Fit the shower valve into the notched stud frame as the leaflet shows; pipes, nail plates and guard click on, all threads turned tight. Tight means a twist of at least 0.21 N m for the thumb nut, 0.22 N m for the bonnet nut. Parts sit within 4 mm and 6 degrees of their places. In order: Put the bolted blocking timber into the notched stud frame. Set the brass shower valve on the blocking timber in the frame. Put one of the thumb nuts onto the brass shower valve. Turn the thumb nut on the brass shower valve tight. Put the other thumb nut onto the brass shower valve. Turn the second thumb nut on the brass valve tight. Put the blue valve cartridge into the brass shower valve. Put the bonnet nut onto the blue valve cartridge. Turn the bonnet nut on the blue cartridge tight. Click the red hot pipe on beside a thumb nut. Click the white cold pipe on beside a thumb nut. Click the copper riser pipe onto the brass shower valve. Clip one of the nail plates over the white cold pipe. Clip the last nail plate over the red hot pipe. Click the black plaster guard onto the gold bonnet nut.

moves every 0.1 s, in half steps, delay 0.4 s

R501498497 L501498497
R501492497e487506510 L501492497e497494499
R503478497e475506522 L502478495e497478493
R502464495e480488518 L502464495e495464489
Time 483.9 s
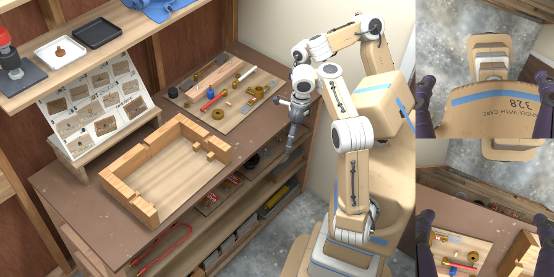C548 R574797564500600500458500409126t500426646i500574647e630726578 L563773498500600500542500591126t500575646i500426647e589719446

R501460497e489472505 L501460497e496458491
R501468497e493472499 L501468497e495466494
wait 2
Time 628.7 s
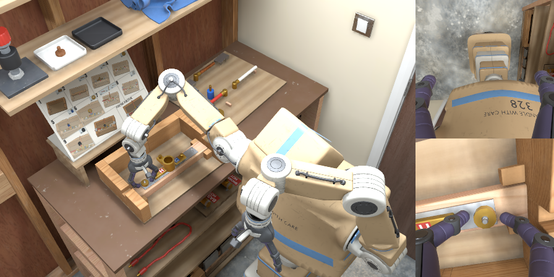C548 R426846508500600500413500451040t500471646i500528646e462753541 L524765390500600500429500570126t500575646i500426647e584710396

R503440501
R502438499e516464493
R502442499e516464491
R502454499e515466489
R503474501e509478491
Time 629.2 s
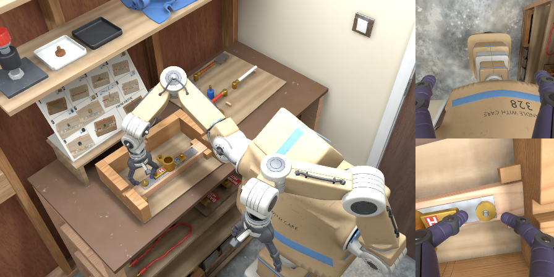C548 R426839508500600500413500451044t500469646i500530646e464748541 L524765390500600500429500570126t500575646i500426647e584710396

R503490501
hold
hold
B499500500
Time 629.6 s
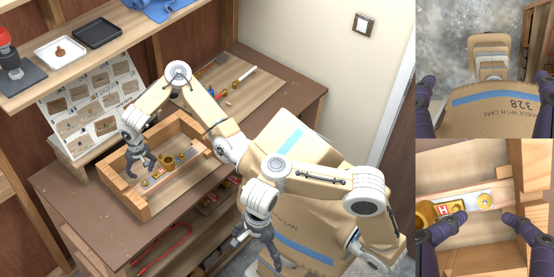C548 R426830508500600500413500451044t500469646i500530646e468741539 L524765390500600500429500570126t500575646i500426647e584711396

R504496500 B493500500
B482500501
B469499501
B457499501
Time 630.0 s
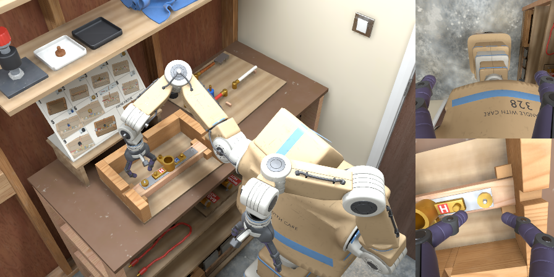C548 R426830508500600500413500451044t500469646i500530646e468741539 L524765390500600500429500570126t500575646i500426647e584711396

B447499502
B440499502
B436498502
B436498502
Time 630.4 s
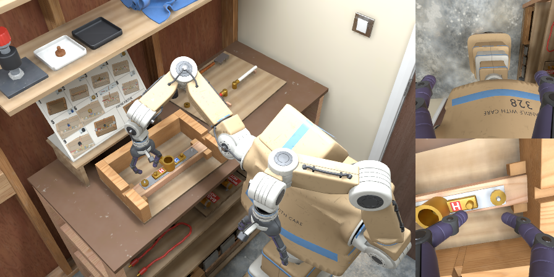C548 R434829516500600500413500451044t500469646i500530646e476741548 L532765399500600500428500570126t500575646i500426647e593710405

B438499502
B442499502
B451499502
B461499501
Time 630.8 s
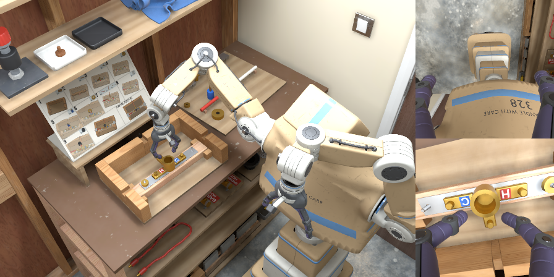C548 R452829535500600500413500450044t500469646i500530646e493741566 L551765418500600500428500569126t500575646i500426647e610711424

B473499501
B487500500
hold
R499498494500500500500
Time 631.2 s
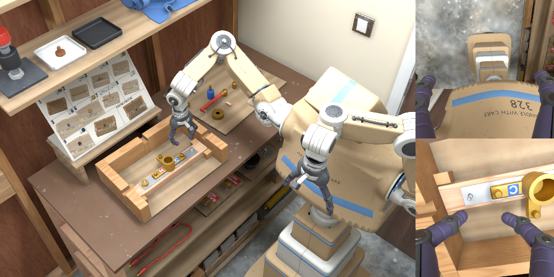C548 R466829550500600500414500450044t500469646i500530646e506741581 L565765434500600500428500569126t500575646i500426647e624711440

hold
hold
hold
hold
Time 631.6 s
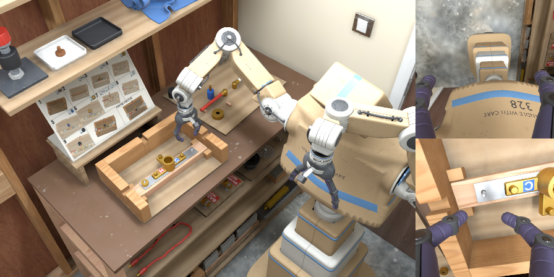C548 R468830551500600500414500450044t500469646i500530646e509741583 L567765435500600500428500569126t500575646i500426647e627711442

hold
R500498529500486500500
R498498558500474500500
R497496574500466500500
